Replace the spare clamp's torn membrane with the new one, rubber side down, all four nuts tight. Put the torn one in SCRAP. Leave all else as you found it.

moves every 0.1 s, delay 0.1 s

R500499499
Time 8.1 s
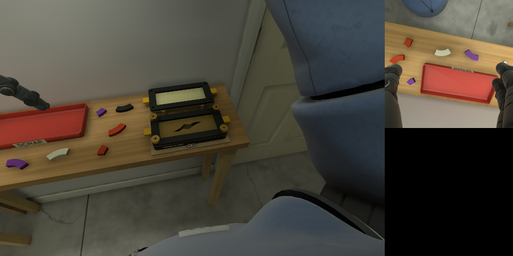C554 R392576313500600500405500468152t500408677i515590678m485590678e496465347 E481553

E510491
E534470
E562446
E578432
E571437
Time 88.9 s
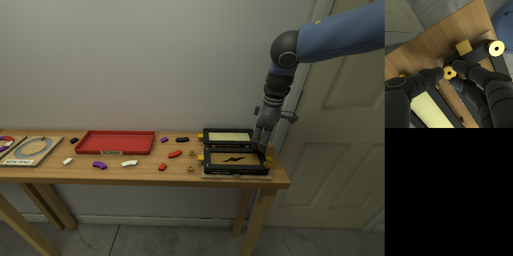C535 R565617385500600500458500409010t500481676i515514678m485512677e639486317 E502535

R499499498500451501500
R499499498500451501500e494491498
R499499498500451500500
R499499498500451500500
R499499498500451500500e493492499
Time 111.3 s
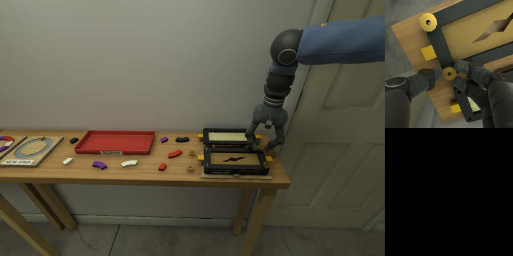C535 R565617385500600500410500544016t500478677i515517678m485517678e649505320 E502535

Ri500495500m500499500
Rt500507498i500497499m500497499
Rt500513495i500494497m500493497
R499499499500492501500t500516494i500492496m500490496e498494498
R499499499500474501500t500512496i500493497m500493497e497488496
R499498499500461500500t500512496i500493497m500493497
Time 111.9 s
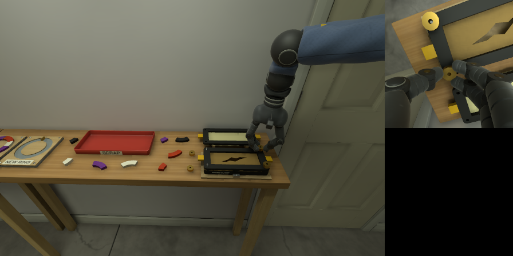C535 R564617385499600500404499528012t500480677i515514678m485514678e648502319 E502535

R498498499501455500500t500512495i500492497m500492497
R498499499501452500500t500515494i500490496m500490496e497494499
R499498499500451500500t500516494
R498498499500452500500e497493499
R498499499500453501500
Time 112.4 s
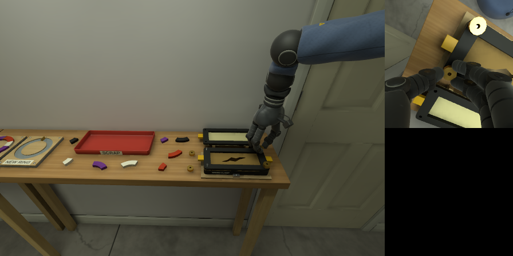C535 R565617385500600500416500445011t500480676i515514678m485514678e646498319 E502535

R498498499501454501500e502503500
R498498498501455500500
R498499498501454500500
R498499498500452500500e497494499
R498498498500451500500
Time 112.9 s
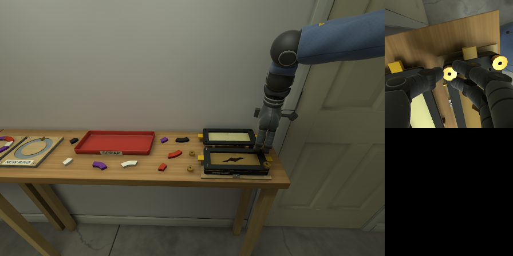C535 R564617385500600500487500401011t500480677i515514678m485514678e645496318 E502535

R498498498500452500500e496493499
R499499498501452501500
R499499498501452501500e497493498
R499499498500452500500
R499499498500452500500
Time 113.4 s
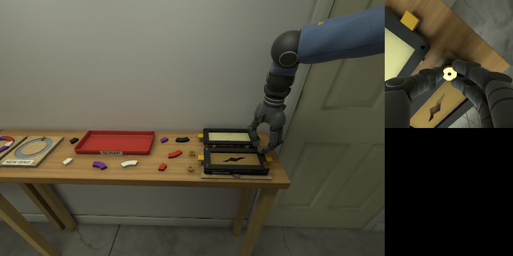C535 R564618385500600500570500428011t500481676i515514678m485514678e642492318 E502535

R499499498500452500500e496493498
R499499498501451501500
R499499498501451501500e495492498
R500499498500452500500
R499499499500452500500
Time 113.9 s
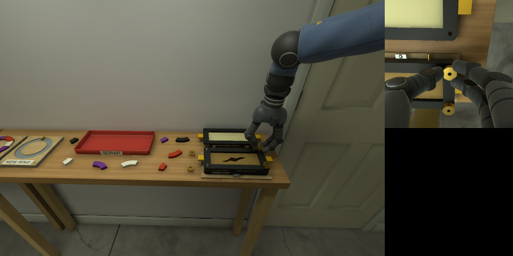C535 R564617385500600500599500510011t500481676i515515678m485514678e639486317 E502535

R499499499501452500500e494492498
R499499499501453501500
R499499499500468500500
R499499499500487500500
hold
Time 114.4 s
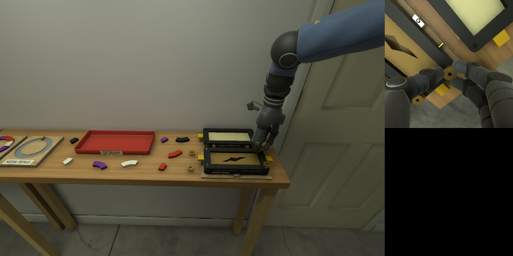C535 R564617385500600500574500568011t500481676i515515678m485514678e637482316 E502535

hold
R499495499500500500500
R499491499t500513495m500491496e506506500
R499488499e508508500
R500488500500504500500t500512495i500491496e511512500
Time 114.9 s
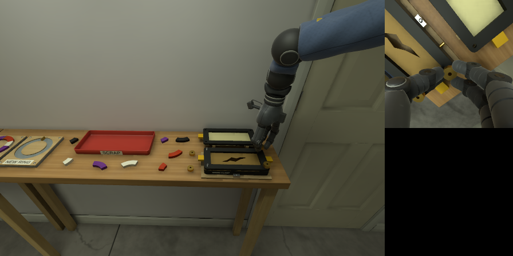C535 R564614385500600500574500568011t500481676i515515678m485514677e638484315 E502535

R502488501500521500500m500492497e517524502
R506490502500540499500t500511495
R510494504499550499500t500511496
R512496505499553500500
R514498506500554500500e512514498
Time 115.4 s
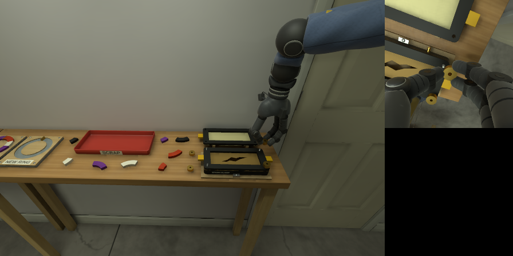C535 R569611387499600500600501505011t500481676i515515677m485514678e646493315 E502535

R515499506500554499500i500492497e509509498
R514499505500552499500t500511496e505504498
R514499505500550499500e506506498
R512501505500550499500e508511499
R509505504500550499500e508515502
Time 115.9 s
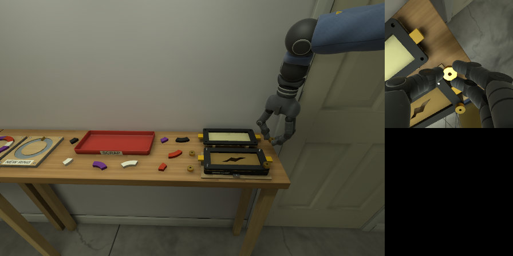C535 R577611390500600500561500421011t500481676i515515677m485514678e650496313 E502535

R505514502500538499500e506516505
R501523500500518500500e504517507
R499530499500504500500
R499532499e505526510
R499526498
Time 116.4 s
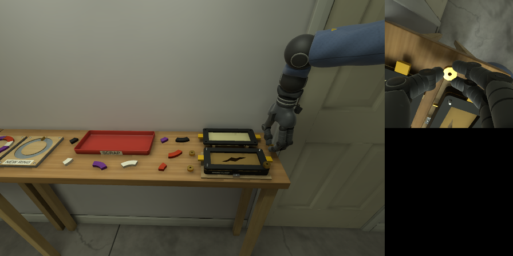C535 R578625391500600500531500405011t500481676i515515677m485514678e652506317 E502535

R499515498
R499504499
hold
hold
R499500499t500507497i500494498m500495498
Rt500502499i500498499m500498499
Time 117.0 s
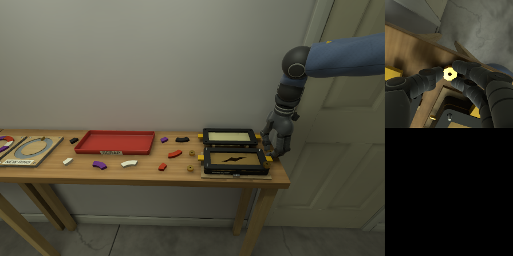C535 R578629391500600500531500405011t500481676i515515677m485514678e653509318 E502535

Rt500499500i500501500m500501500
R499498499t500498500i500502500m500502500
R499491499t500497500i500504500m500504500
R499483499t500496500i500505500m500506500
R499475499t500491500i500511500m500512500
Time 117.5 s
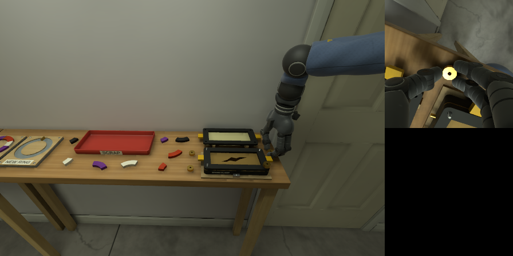C535 R578626391500600500531500405019t500477676i515519677m485518678e653507317 E502535

R499471499t500494500i500509500m500509500
R499469499
R498471499500503500500e498487494
R497479496499520500500e499492496
R495488492499537499500e502501499
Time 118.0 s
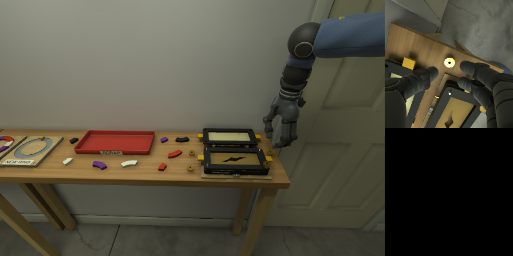C535 R578612390499600500519500402034t500471676i515527677m485527678e653501313 E502535

R494494489499545499500e505506499
R492496486500545500500e505507498
R491497484500545500500e506508498
R491498484499544500500e505507499
R491498485499544500500e504507500
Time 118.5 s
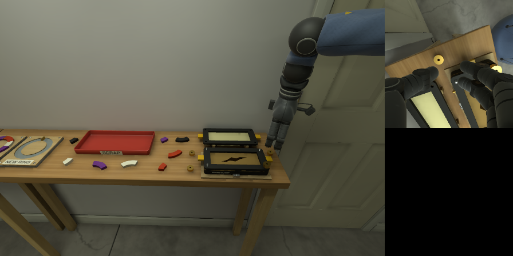C535 R574610383500600500441500419034t500471676i515527677m485527678e655504312 E502535

R491499485499543499500e504507500
R491499485499542500500e504506499
R491499485499541500500e500494496
R491498485500541500500e498489495
R491498485500542499500e501496497
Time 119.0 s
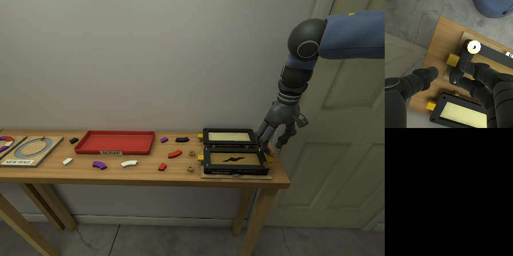C535 R570610375500600501400500492034t500471676i515527677m485527678e655502311 E502535

R492498484499543500500e503504498
R492499484499543500500e504506499
R492499485499543500500e504506499
R491499485500542500500e504506500
R491500485500542500500e501497497
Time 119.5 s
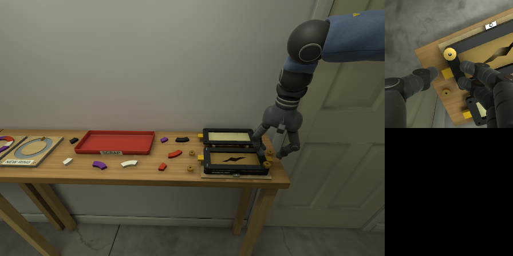C535 R566611368500600500420500560034t500471676i515527677m485527678e656503311 E502535

R492501487499542500500e497489496
R493503489499543500500e499495498
R494505491500540500500e503505500
R497512494500525500500
R499517497
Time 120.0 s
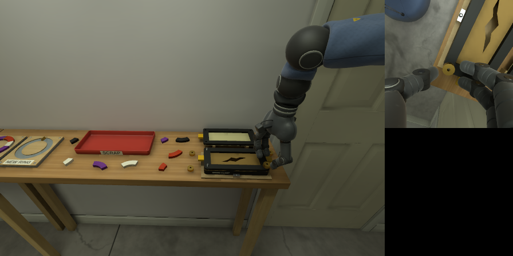C535 R563614363500600500476500597034t500471676i515527677m485527678e655501311 E502535

R499514499
R499507499500500500500
R499502499
Ri500500501m500501501
R499500499
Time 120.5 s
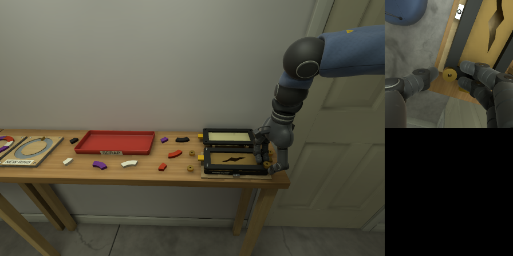C535 R563618363500600500477500597034t500471676i515528678m485527677e655504312 E502535

hold
Rt500505500i500495500m500497501
R500497500i500494500m500496501
R501496500
R501496500t500505500i500494500m500495500
Rt500505500i500494500m500494500
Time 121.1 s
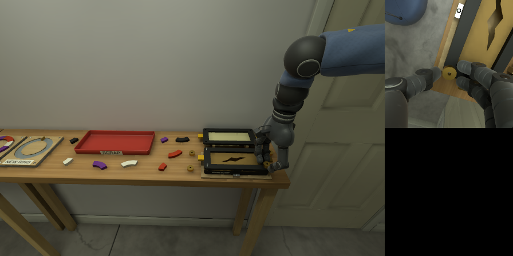C535 R564617364500600500477500597023t500476676i515522678m485523678e656504312 E502535

Ri500494500m500494500
Rt500499500i500494500m500494500
Rt500499500i500498500m500494500
Rm500494500
Ri500500499m500494500
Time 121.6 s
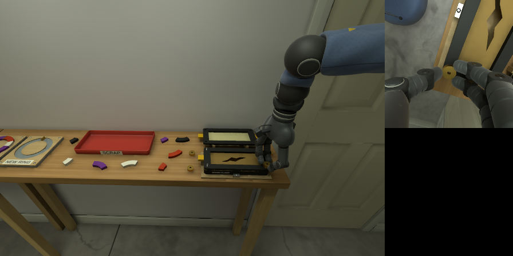C535 R564617364500600500477500597016t500478677i515517679m485515679e656504312 E502535

R499499499500496500500t500501500i500497499m500499499
R499499499500478500500t500508497i500492497m500495497e501498498
R499499498500460500500t500513495i500489496m500491495
R499498498501452500500t500513495i500489496m500491496e500497498
R499498499501452501500t500513495i500488496m500490496
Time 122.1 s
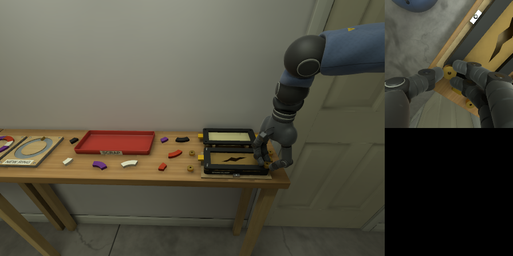C535 R564617364500600500434500575011t500480676i515515678m485513677e655502311 E502535

R499498499500452500500t500514494i500487495m500488495e501497498
R499498499500451500500
R498498499500450500500e499496499
R499498498500451500500
R499498498501451500500e499496498
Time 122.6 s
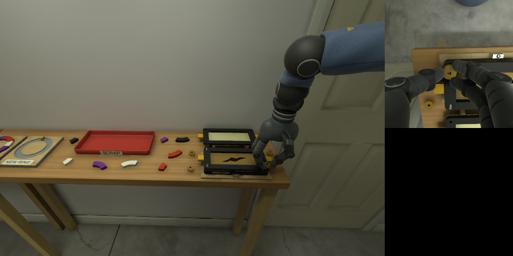C535 R564618364500600500400500494010t500481676i515515678m485512677e654500311 E502535

R499498498501451501500
R499498498500452501500e499497498
R499498498500452500500
R499498498501451500500e499496498
R499499498501451500500
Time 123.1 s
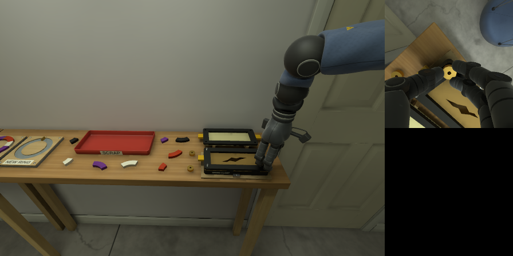C535 R564617364499600500451500413010t500480676i515514678m485512677e653497310 E502535

R500498498500451500500e499497499
R500498498500451500500
R500499499500451500500e499496498
R500499499501451500500
R500498499501451500500e499496498
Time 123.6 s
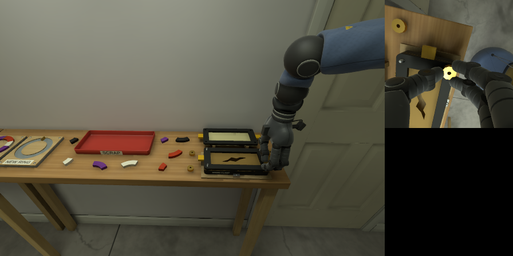C535 R564617364500600500530500405010t500480676i515514678m485512677e652494310 E502535

R500498499500451500500
R500499499500451500500e500496498
R500499499501451501500
R500498499501451500500e499496498
R500499499500452500500
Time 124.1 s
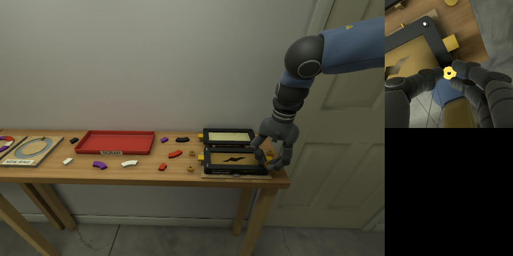C535 R564617364500600500597500474010t500480676i515514678m485512677e651492309 E502535

R499499499500451500500e498495499
R499499499501451500500
R499498499501451500500e498495498
R499499499500451500500
R499499499500451500500e498496499
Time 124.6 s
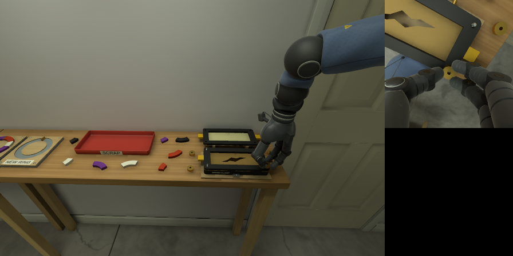C535 R564617364500600500585500552010t500480676i515514678m485512677e649489309 E502535

R499499499500457501500
R499499499500476501500
R499499499500492500500
hold
hold
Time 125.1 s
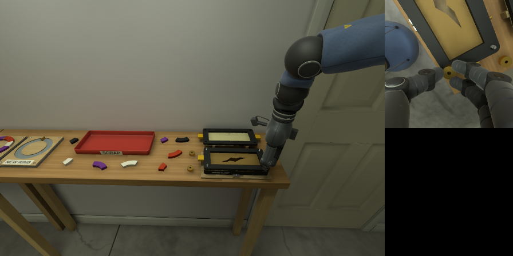C535 R564617364500600500558500582010t500480676i515514678m485512677e648488308 E502535

R498498499t500510496i500492497m500493497
Rt500502499i500498499m500498499e506509501
R499498499t500499500i500501500m500501500e508513501
R499498499500503500500t500497500i500502500m500502500e509514501
R499498499500520500500t500497500i500503500m500503500e507511501
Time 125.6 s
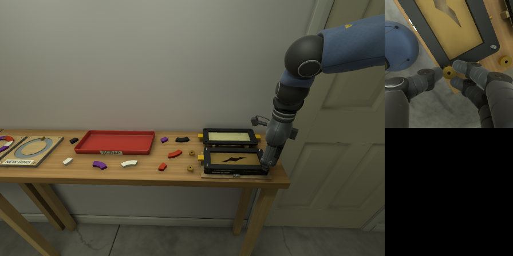C535 R564617363500600500559501581014t500478676i515516678m485514678e650491309 E502535

R498498500500539499500t500495500i500507500m500507500
R498498499500548499500t500495501i500509500m500511500
R499499499500549499500t500498501m500509500e505508501
R500499499500549500500i500504500m500505500
R499499500500548500500i500501500e504506500
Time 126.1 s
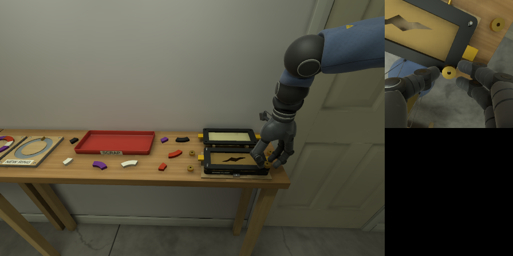C535 R564617364499600500600501503029t500474677i515525678m485524678e652495310 E502535

R499499500500549500500
R499498500500549499500
R499499499499549499500e504506501
R499499499499549499500
R499498499500548499500e503506501
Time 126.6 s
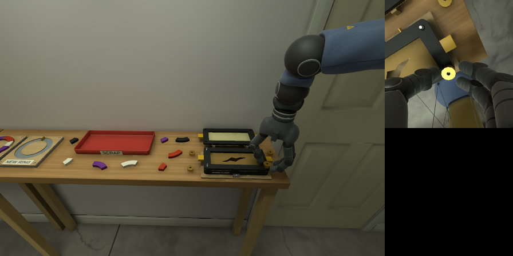C535 R564617364500600500570500429028t500474677i515525678m485524678e653497310 E502535

R499498499500548500500e501502499
R499499499500548500500e500498498
R499499499500547499500
R499498499500547499500e503505500
R499498499500548500500
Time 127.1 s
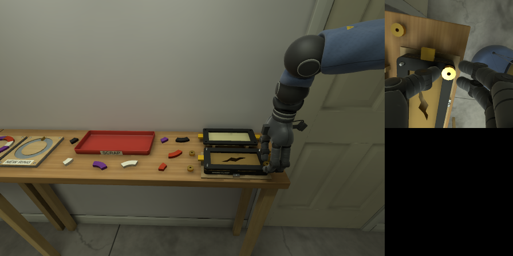C535 R564617364500600500489500401028t500474677i515525678m485524678e653497310 E502535

R499499499500549500500e504507500
R500499499499549500500
R499499499499549499500e503506502
R499499499500549499500
R498498499500549499500e504505500
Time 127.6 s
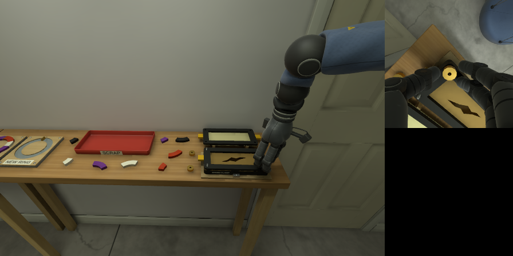C535 R564617364500600500415500447028t500474677i515525678m485524678e654500311 E502535

R499498498500549500500
R499499498500549500500e504506499
R499499499499549500500
R499499499499548500500e502506501
R499499499500549499500
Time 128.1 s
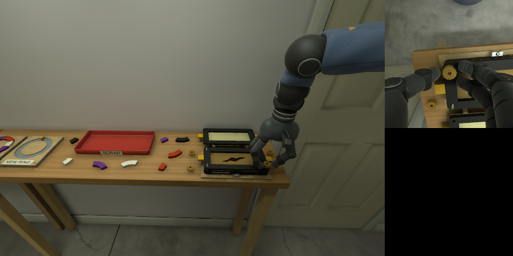C535 R564617364500600500406500535028t500474677i515525678m485524678e655502311 E502535

R499498499500549499500e504506500
R499498499500541500500
R499499499500523500500
hold
hold
